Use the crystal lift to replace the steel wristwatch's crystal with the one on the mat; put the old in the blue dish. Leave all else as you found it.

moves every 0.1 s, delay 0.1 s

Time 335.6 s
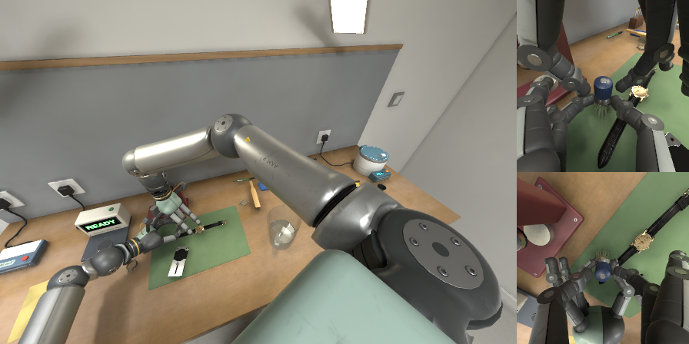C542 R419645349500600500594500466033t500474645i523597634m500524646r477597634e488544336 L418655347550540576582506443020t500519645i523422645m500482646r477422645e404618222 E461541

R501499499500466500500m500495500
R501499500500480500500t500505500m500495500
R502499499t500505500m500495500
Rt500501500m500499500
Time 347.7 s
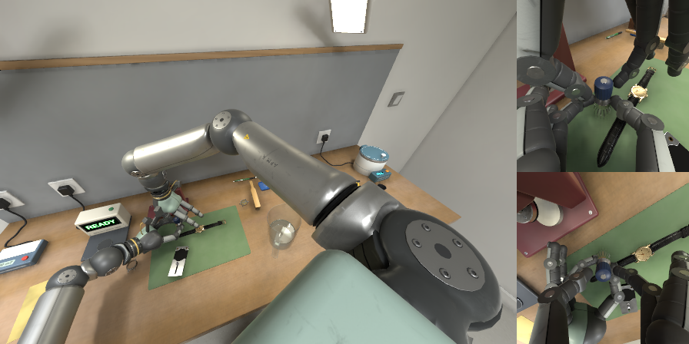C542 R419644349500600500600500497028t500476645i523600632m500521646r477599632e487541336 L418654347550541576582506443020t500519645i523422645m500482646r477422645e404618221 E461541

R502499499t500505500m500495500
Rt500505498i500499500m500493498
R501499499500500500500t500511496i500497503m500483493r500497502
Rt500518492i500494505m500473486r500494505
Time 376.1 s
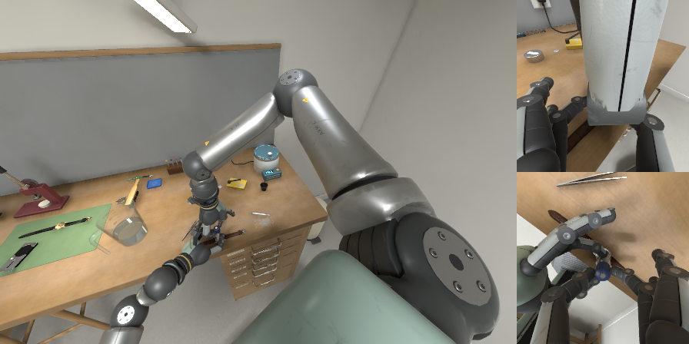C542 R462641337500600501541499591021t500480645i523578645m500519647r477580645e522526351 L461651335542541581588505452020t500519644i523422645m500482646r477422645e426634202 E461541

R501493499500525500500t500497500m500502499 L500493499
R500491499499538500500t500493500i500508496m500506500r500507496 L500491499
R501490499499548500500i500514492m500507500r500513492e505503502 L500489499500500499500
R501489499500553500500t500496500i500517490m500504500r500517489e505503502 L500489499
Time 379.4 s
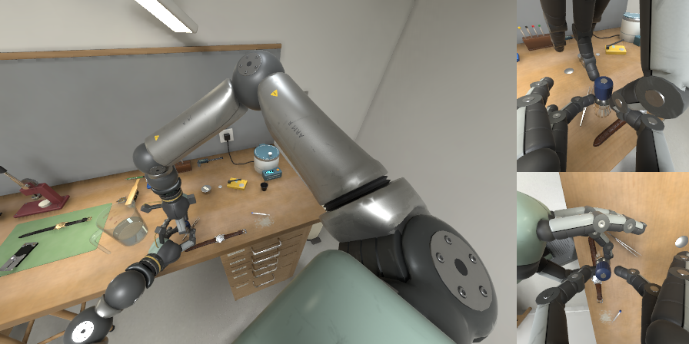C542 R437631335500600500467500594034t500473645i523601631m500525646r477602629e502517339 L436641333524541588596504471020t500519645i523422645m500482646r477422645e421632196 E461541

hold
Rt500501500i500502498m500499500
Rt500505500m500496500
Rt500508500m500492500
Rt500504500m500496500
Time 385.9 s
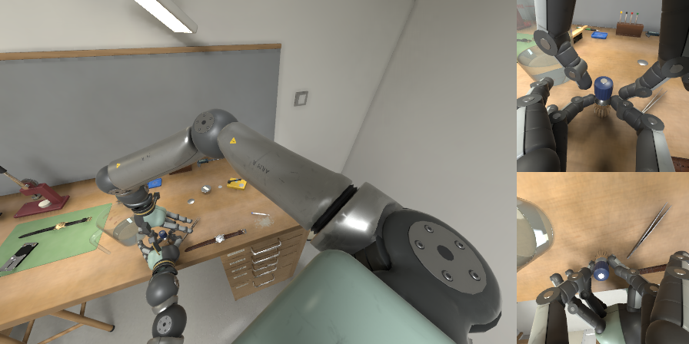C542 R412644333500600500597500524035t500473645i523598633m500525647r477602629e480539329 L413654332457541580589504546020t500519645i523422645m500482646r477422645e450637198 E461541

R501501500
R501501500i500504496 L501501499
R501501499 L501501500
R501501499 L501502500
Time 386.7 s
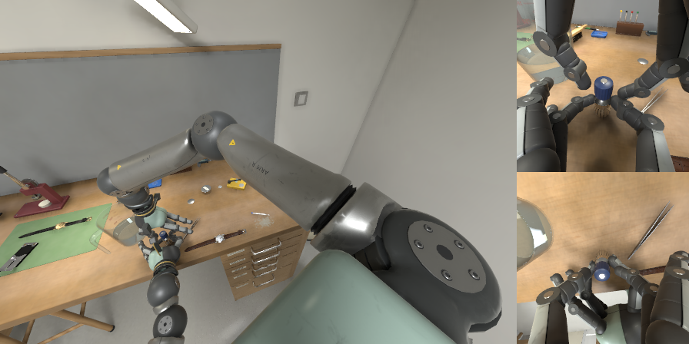C542 R412645333500600500597500524035t500473645i523598633m500525647r477602629e480540329 L413655332457541580589504546020t500519645i523422645m500482646r477422645e450637198 E461541

Ri500504496
hold
Rt500499500i500504496m500502500 Lt500482493m500529486
Rt500495500m500505500 Lt500494498m500511496
Rt500492500m500508500 Lt500501500m500500501
Rt500492500m500508500 Lm500499500
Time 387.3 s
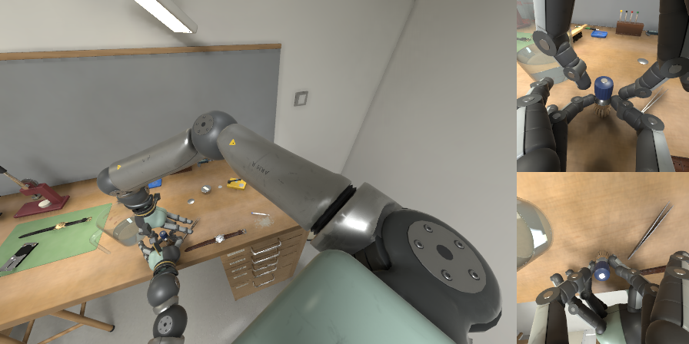C542 R412645333500600500597500524038t500472645i523598633m500527647r477602629e480540329 L413655332457541580589504546021t500520645i523422645m500482646r477422645e450637198 E461541

Rt500494500i500504496
Lt500500499m500500499
Lt500503500m500498500
Lt500507500i500492496m500494500r500492496
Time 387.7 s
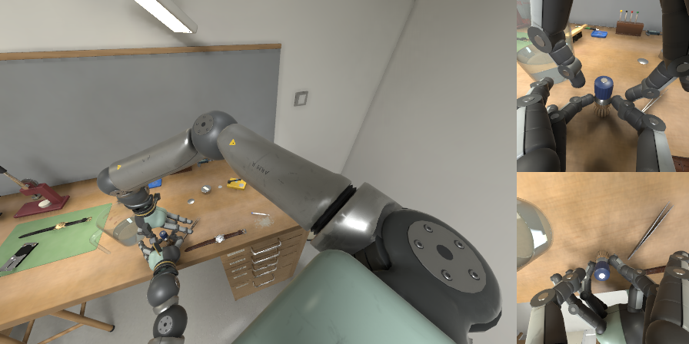C542 R412645334500600500597500524053t500464645i523598633m500534647r477602629e480540329 L413655332457541580589504546025t500522645i523422645m500479647r477422645e450637198 E461541

Ri500504496 Lt500511500i500486493m500490500r500486493
Lt500512500i500486492m500489500r500486492
R502498499 Lt500510500i500487491m500491500r500487491
R503491496500499500500 L503497496t500506500i500489491r500489491
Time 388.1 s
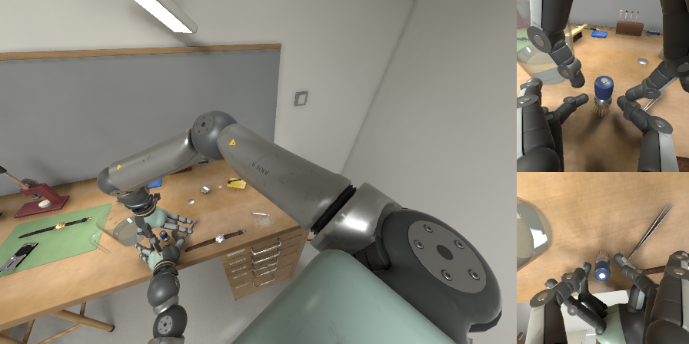C542 R412645333500600500597500524054t500464645i523598633m500535647r477602629e480540329 L413655332457541580589504546043t500531645i523410639m500471647r477410639e450637198 E461541

R505483493500498500500i500504496 L505494492i500491493r500491493
R508472487500496500500 L508489487
R510463482499493500500 L510484482
R512457479499491500500 L513474478
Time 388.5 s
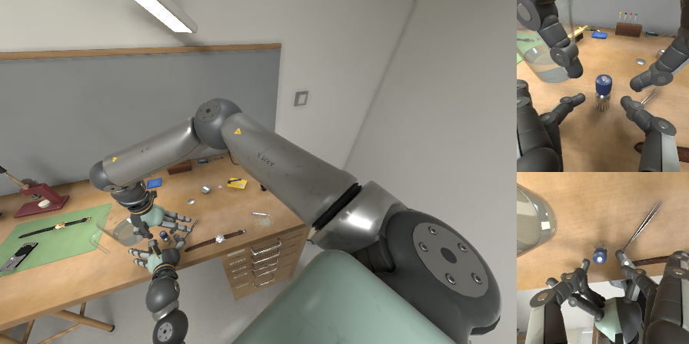C542 R414636329500600500596500529054t500464645i523597634m500535647r477602629e483534330 L415652328457541580589504546053t500536645i523398629m500466647r477398629e451637195 E461541

R513457476500489500500i500504496 L514466477
R512460477500489500500 L512465478
R511466482499491499500 L510470482e507499495
R508475487499494499500 L508478487e504500498
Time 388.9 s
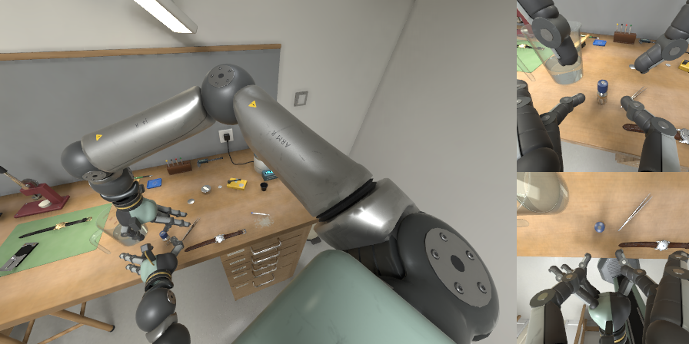C541 R419619320499600500590501543054t500464645i523597634m500535647r477602629e488521331 L420638318457541581589504546053t500536645i523398629m500466647r477398629e455637189 E461541

R505485491500496500500i500504497 L504486492
R503494496 L502494496
hold
Ri500504496
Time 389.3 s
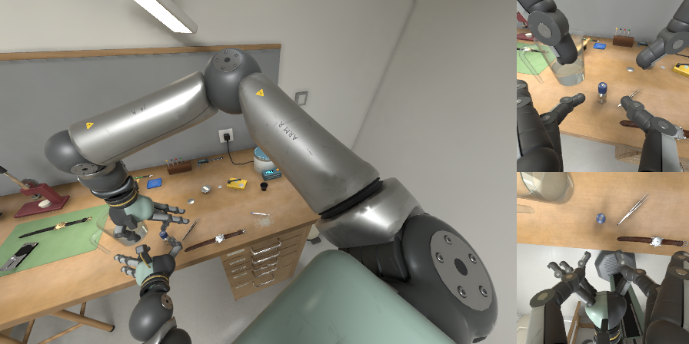C541 R421613318500600500588500548054t500464645i523599632m500535647r477602629e491516331 L421633315457541580589504546053t500536645i523398629m500466647r477398629e457637188 E461541

hold
R501499499i500504497 L501499499
Ri500502498
Ri500503497 L502498499
hold
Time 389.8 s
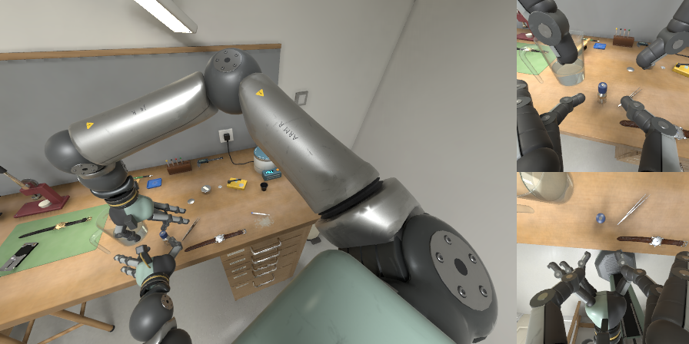C541 R421613317500600500588500548054t500464645i523601631m500535647r477602629e491516331 L421633315457541580589504546053t500536645i523398629m500466647r477398629e457637188 E461541

hold
hold
hold
hold
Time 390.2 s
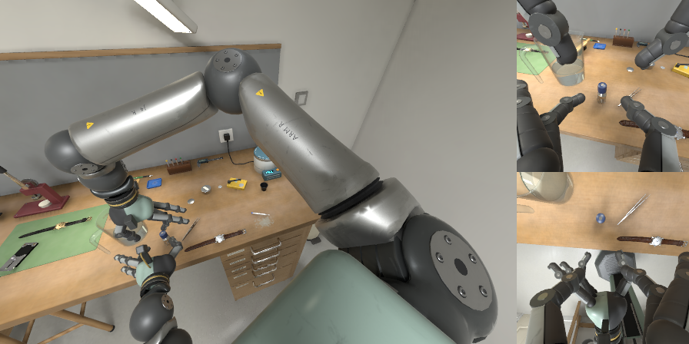C541 R421613317500600500588500548054t500464645i523602629m500535647r477602629e491516331 L422633315457541580589504546053t500536645i523398629m500466647r477398629e457637188 E461541

hold
hold
hold
hold
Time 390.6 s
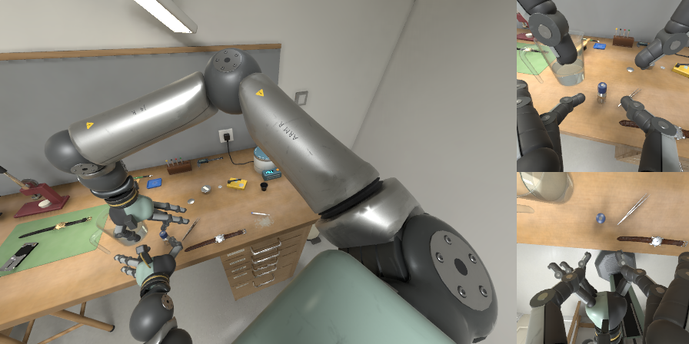C541 R421613317500600500588500548054t500464645i523603629m500535647r477602629e491516331 L422633315457541580589504546053t500536645i523398629m500466647r477398629e457637188 E461541

done
